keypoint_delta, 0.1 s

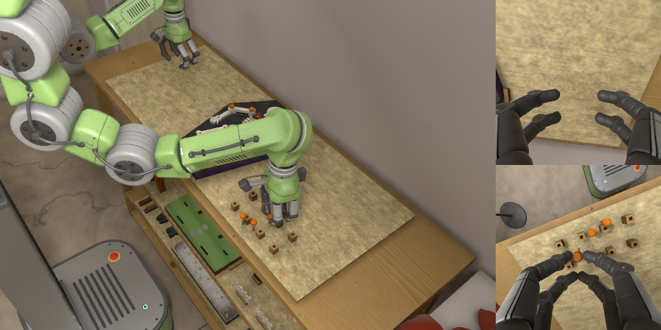R 81 798 614, 0 100 0, -30 0 96, 13, tips 19 -15 147, 18 14 147, -18 5 147, -18 -8 147. L -202 791 1206, 1 100 0, -70 0 71, 50, tips 18 33 132, 18 -33 132, -18 -33 132, -18 33 132. Base. Camera 893, 1 72 69, 100 -2 0

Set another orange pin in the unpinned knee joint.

R480491538494499513502499488t500513494i500481492m500481490r500518490 L500500501497500502503500496t500500500i500500500m500500500r500500500 B500500500
